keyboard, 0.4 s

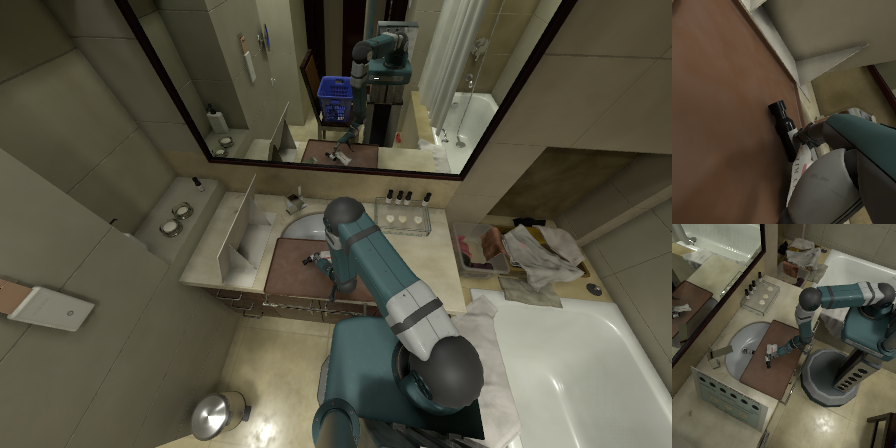R -41 956 429, 10 92 38, -77 -17 62, 96, tips 20 -33 113, 19 122 116, 2 126 118. Base. Head 8 55. Camera 1755, 0 82 58, 100 0 0

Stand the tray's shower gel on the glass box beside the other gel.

> f1 x11 thumb -2 20 8 index 0 -13 3 middle 0 -20 1
